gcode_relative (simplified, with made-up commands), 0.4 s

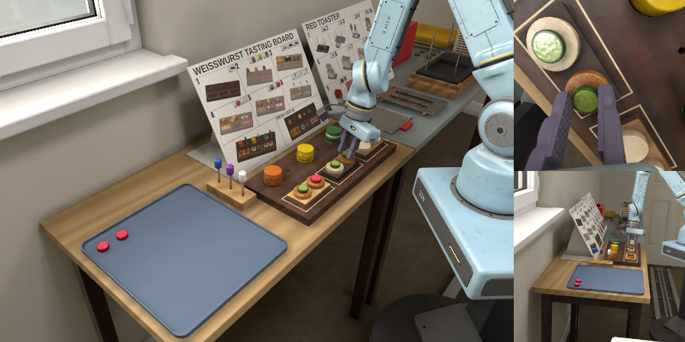R 333 -219 66, 24 12 -96, 45 -89 0, 24. Camera 586 703 647, -3 -82 -57, -100 3 0

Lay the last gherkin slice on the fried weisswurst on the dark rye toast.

G91 G1 X-0.3 Y-0.1 Z-3.2 A0.0 B0.0 C0.0 S24.3
